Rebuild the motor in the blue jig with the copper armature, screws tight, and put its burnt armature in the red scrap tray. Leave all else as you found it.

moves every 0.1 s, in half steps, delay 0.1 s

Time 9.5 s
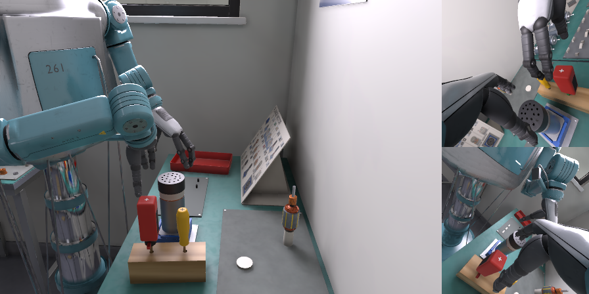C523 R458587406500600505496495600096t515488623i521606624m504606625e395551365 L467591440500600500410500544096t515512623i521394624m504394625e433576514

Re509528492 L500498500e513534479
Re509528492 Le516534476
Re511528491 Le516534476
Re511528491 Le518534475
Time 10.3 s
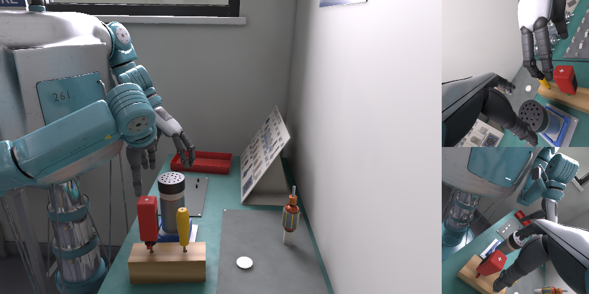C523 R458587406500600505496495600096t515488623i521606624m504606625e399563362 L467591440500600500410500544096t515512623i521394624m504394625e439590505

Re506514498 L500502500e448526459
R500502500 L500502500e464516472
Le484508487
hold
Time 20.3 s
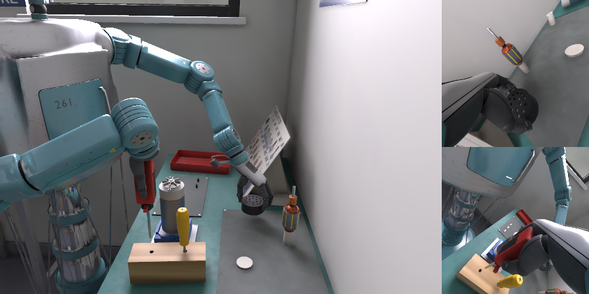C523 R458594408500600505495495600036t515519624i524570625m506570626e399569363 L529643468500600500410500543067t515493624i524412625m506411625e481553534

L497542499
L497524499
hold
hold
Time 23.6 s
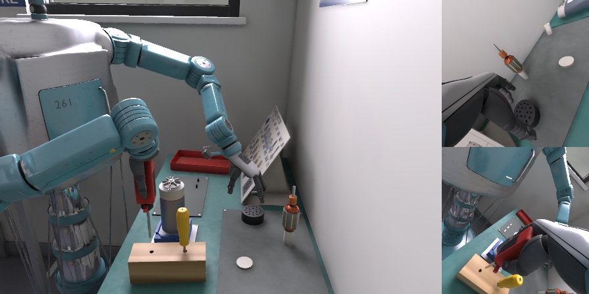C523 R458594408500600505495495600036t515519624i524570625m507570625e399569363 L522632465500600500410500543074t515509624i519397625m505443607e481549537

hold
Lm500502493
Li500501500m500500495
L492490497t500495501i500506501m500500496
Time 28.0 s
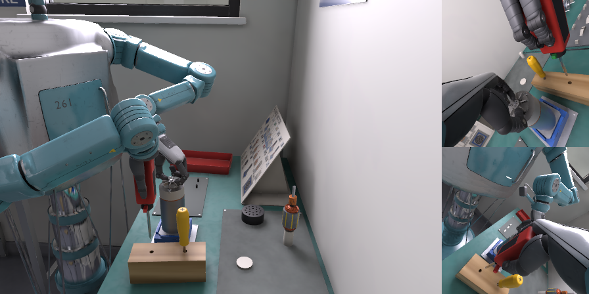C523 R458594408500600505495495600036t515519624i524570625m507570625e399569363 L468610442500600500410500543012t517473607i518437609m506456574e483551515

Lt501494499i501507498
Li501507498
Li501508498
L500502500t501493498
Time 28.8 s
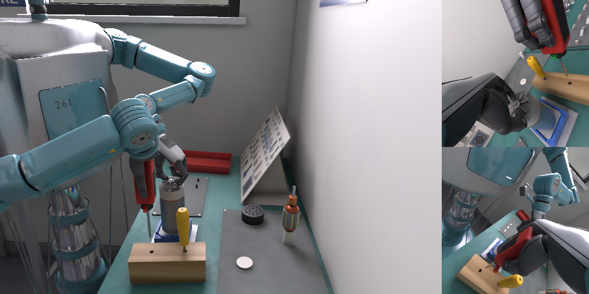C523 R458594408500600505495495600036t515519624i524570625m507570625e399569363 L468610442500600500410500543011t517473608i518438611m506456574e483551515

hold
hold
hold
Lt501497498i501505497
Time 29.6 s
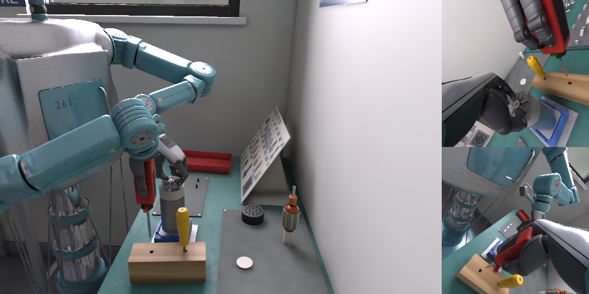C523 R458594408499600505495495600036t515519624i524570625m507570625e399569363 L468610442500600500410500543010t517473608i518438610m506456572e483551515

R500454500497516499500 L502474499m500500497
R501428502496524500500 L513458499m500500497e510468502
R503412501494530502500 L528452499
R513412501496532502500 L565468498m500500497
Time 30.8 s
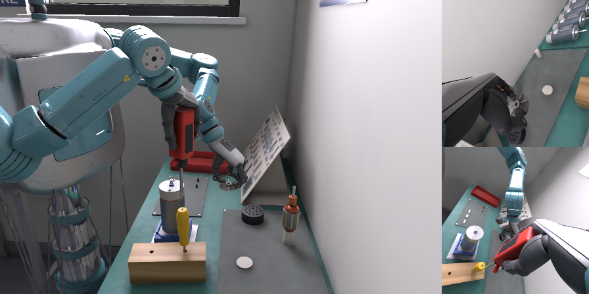C523 R482564408499600500557500582036t515519624i524570625m507570625e413553364 L510614441500600501410499543010t517472608i518438610m506456563e485545523

R575486498499530498500 L548602501e487542471
R558490499499524498500 L532606499e481552467
R539494499499516498500 L517610499e475558463
R519496498499508498500 L506604499e472556464
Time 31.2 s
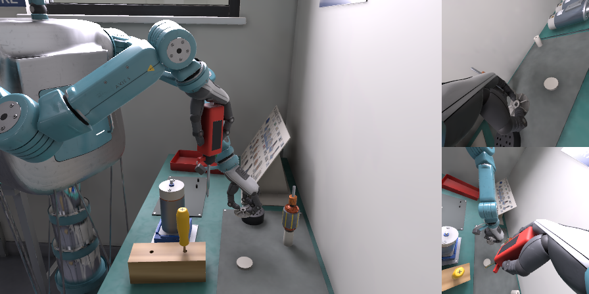C523 R496562407499600500573501569036t515519624i524570625m507570625e420547371 L519636441500600500410499543011t517472608i518438610m506455562e482554517

L497592499e472550464
L495568498
L495546498
L497532499
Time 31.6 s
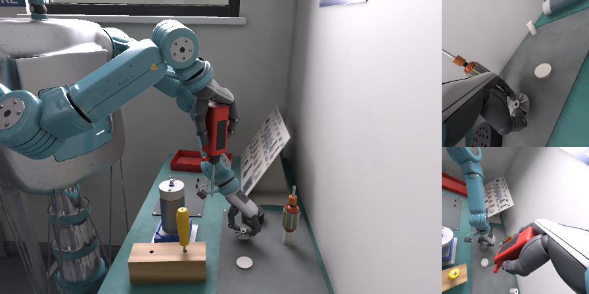C523 R498562407500600500574500567036t515519624i524570625m507570625e421546372 L520653441500600500410500543011t517472608i518438610m506455562e477564510

L498524501
L500512500
hold
hold
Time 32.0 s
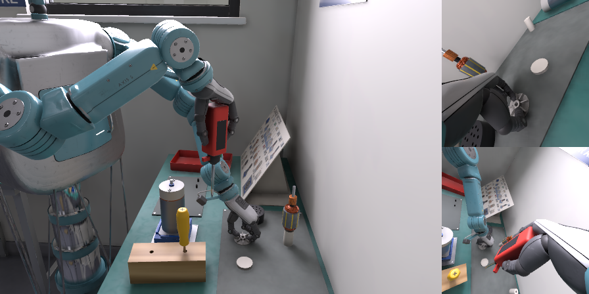C523 R498562407500600500574500567036t515519624i524570625m507570625e421546372 L520657441500600500410500543011t517472608i518438610m506455562e474567507

hold
Ri499486497m499483493 Lt501494496i502509495m500500501
Lt500498499i500501497m500501505
Lt500503499i500493497m500502508
Lt500506499i499491498m500500506
Lt500506499i499491499m500500506
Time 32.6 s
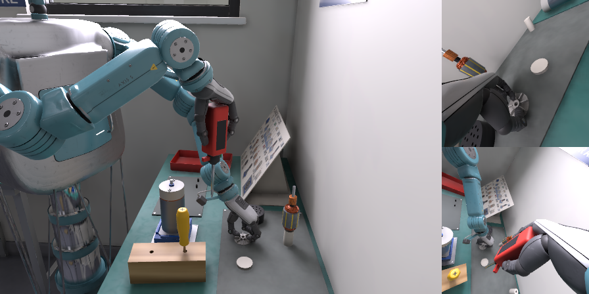C523 R498562407500600500574500567036t515519624i524570626m507570625e421546372 L520657441500600500410500543011t517472608i518436608m506457567e474567507

Lt500504499i499494500m500500505
Lt500501500i500498500m500500504
Li500501500
L500490500
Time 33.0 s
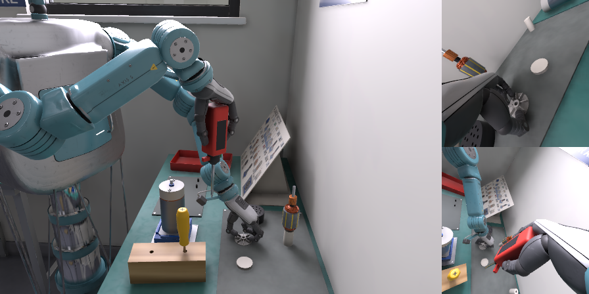C523 R498562407500600500574500567036t515519624i524570626m507570625e421546372 L520657441500600500410500543021t517478606i517427607m506457574e474567507

L498472501
L498450512
L496432526
L495428539e528454566
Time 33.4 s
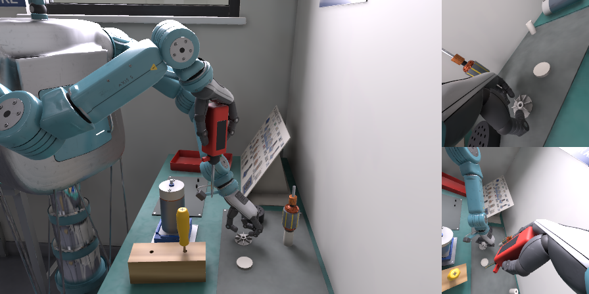C523 R498562407500600500574500567036t515519624i524570626m507570625e421546372 L520651442500600500410500543021t517478607i517429607m506456574e477564511

L493434544e521454565
L492448538
L494464527
L496482517
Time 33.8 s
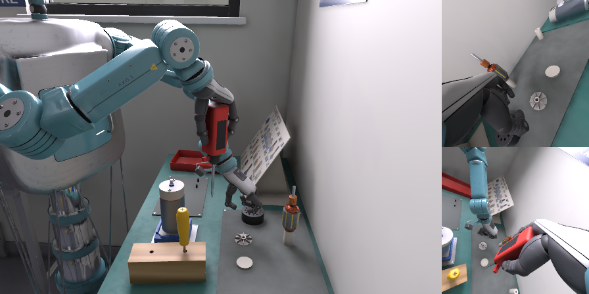C523 R498562407500600500574500567036t515519624i524570626m507570625e421546372 L518637450501600500410501543021t517478607i517429607m506456574e481555525

L499492507
hold
hold
hold
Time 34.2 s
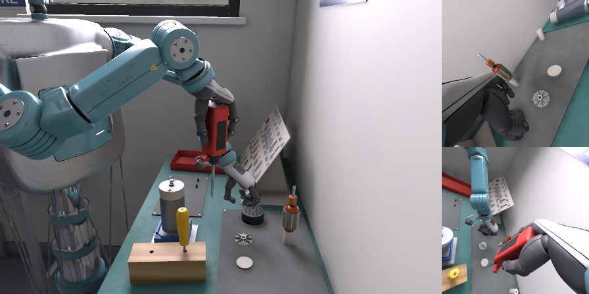C523 R498562407500600500574500567036t515519624i524570626m507570625e421546372 L518635453500600500410500543021t517478607i517429607m506456574e482554528

Lt500500501i500499502m500500501
Lt500505509i500492511m499499512
Lt501516516i501479517m499486535
Lt501528516i504471514m499463547
Lt501529508i507476506m501443538
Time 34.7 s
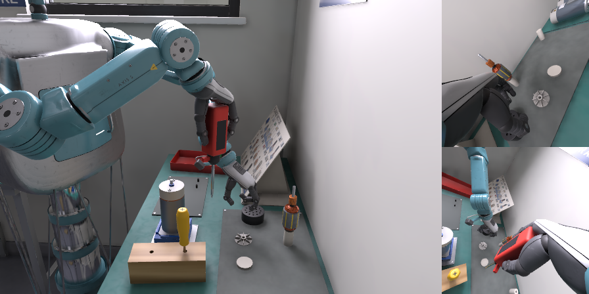C523 R498562407500600500574500567036t515519624i524570626m507570625e421546372 L518635452500600500410500543040t518488619i517413622m505452598e482554528

Lt498518501i504490500m501456517
Lt497508498i504496499m501472502
Lm501487499
hold
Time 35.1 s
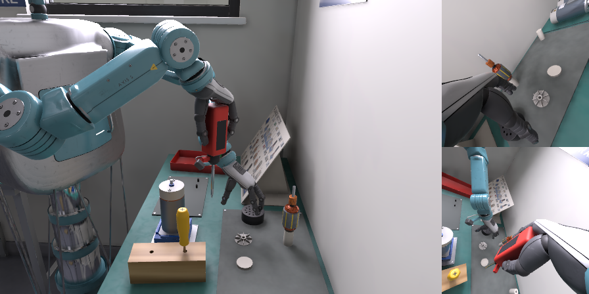C523 R498562407500600500574500567036t515519624i524570626m507570625e421546372 L518635452500600500410500543096t516511623i523397625m506399625e482554527

hold
L496484502
L493462503
L486434504
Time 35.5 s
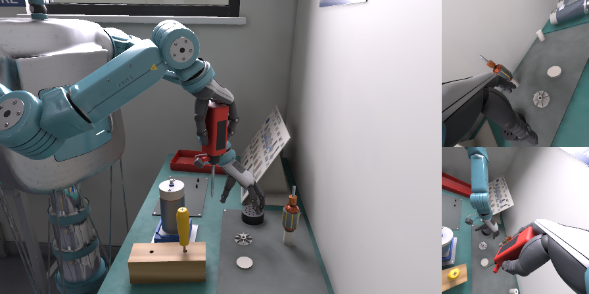C523 R498562407500600500574500567036t515519624i524570626m507570625e421546372 L517632452500600500410500543096t515512623i524394624m507394625e482553528

L480412504e511452526
L477400503e511446526
L474398500499500498500e508452525
L464406492494504492500e504464520
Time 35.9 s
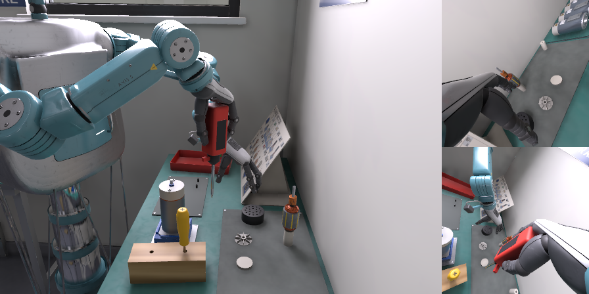C523 R498562407500600500574500567036t515519624i524570626m507570625e421546372 L513613453501600499410501543096t515512623i524394624m507394625e484545534

L453416481490506482500
L446432471485508476500
L446450465484510472500
Rt504532491i498485496 L447466462484512472500
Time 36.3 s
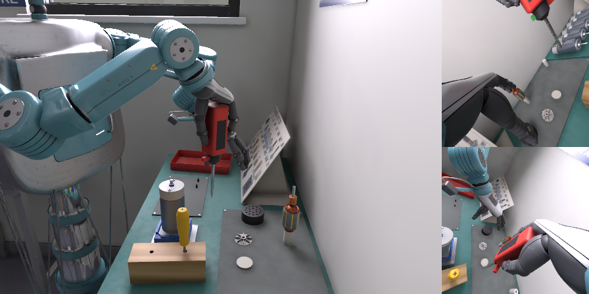C523 R498562407500600500574500567036t515519624i524570626m507570625e421546372 L503597448515598490413518547096t515512623i524394624m507394625e484540537

L448474461484510472500
L450478460481510471500e500524470
L452480460481512471500e499524468
L454480459481512471500e498528466
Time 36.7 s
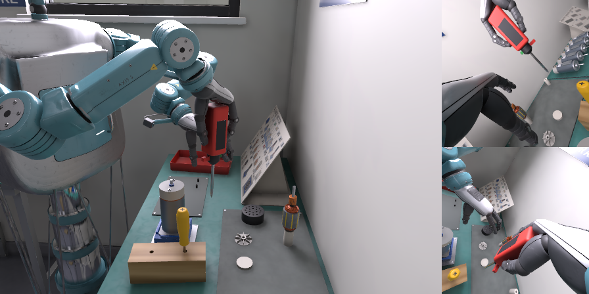C523 R498562407500600500574500567036t516519625i524570626m507570625e421546372 L493590439534591476424542549096t515512623i524394624m507394625e484544532

L456482458480512474500e495532463
L458482457480512474500e495530463
L461484454478512475500e492530460
L462484453478512475500e490530461
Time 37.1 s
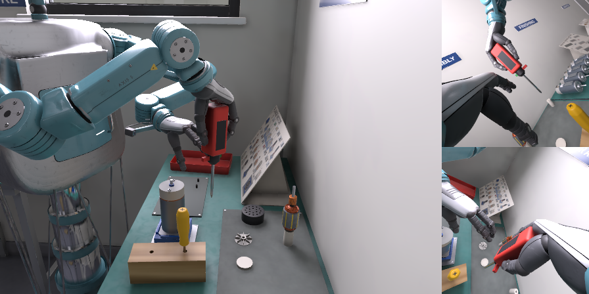C523 R498562407500600500574500567036t516519625i524570626m507570625e421546372 L485586429549578460439563548096t515512623i524394624m507394625e483550524

L464484452477514473500e490528461
L465486454477514473500e490524461
Rt502532490 L465486454478512475500e489522459
L469488459481512480500e489518464
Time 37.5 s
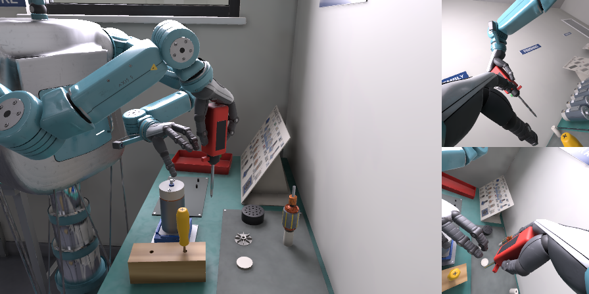C523 R498562407500600500574500567036t516519625i524570626m507570625e421546372 L477582419557559443457581540096t515512623i524394624m507394625e481556515

L477490466484510483500
L488492481491506489500
L495498493
hold
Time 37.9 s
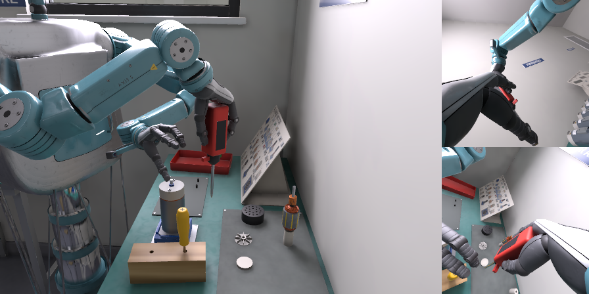C523 R498562407500600500574500567036t516519624i524570626m507570625e421546372 L473579412560547435468588535096t515512623i524394624m507394625e479559509

hold
L511508491
Rt502531491 L522518480
L528524473500502500500
L530524469e500496485
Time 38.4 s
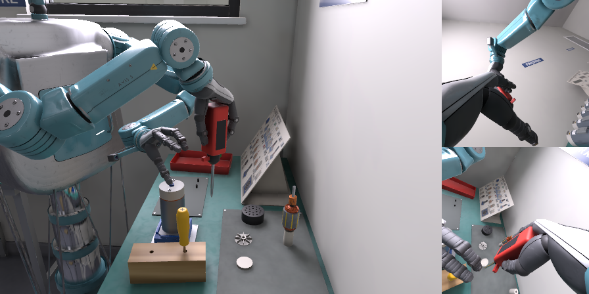C523 R498562407500600500574500567036t516519624i524570626m507570625e421546372 L475581410560547435468588535096t515512623i524394624m507394625e479560508

L532520473
L528518479
L524512494
Rt501530491i498486496 L518504507
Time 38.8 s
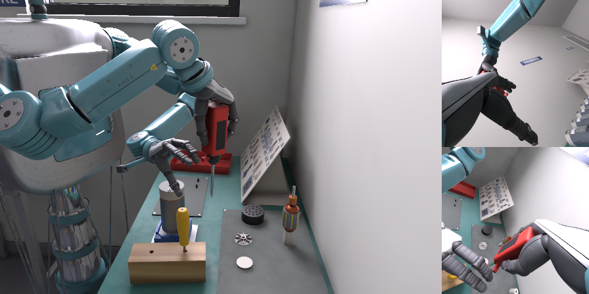C523 R498562407500600500574500567036t516519624i524570626m507570625e421546372 L482586404559547434469588535096t515512623i524394624m507394625e478560505

L516500513
L514500512
L510500509m498500500
Rt502531491i498485496 L501498502
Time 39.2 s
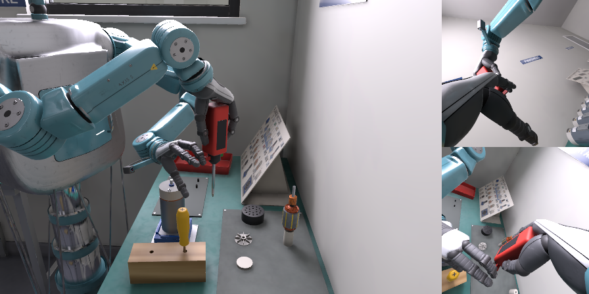C523 R498562407500600500574500567036t515519624i524570625m507570625e421546372 L486587406559547434469588535096t515512623i524394624m508394625e479559508

L488498492
L473496488e496502480
L458482509501500502500e500498496
L453470538502500504500e507494521
